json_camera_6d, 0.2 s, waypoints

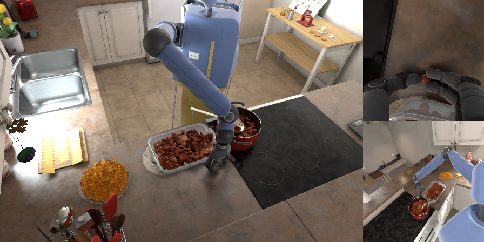R 186 241 1316, -4 70 71, -81 40 -44, 11, tips 0 -18 158, 15 15 159, -15 15 159. Base. Camera 1093, 4 -70 -71
{"arm": {"position": [0.186, 0.241, 1.316], "rotation": [0.589, 0.590, -0.553, -0.807, 0.395, -0.438], "gripper": 0.011, "thumb": [0.000, -0.018, 0.158], "index": [0.015, 0.015, 0.159], "middle": [-0.015, 0.015, 0.159]}, "base": [0.000, 0.000, 0.000]}

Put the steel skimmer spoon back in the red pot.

{"arm": {"position": [0.187, 0.241, 1.317], "rotation": [0.589, 0.590, -0.552, -0.807, 0.396, -0.438], "gripper": 0.011, "thumb": [0.000, -0.019, 0.158], "index": [0.015, 0.015, 0.160], "middle": [-0.015, 0.015, 0.160]}, "base": [0.000, 0.000, 0.000]}
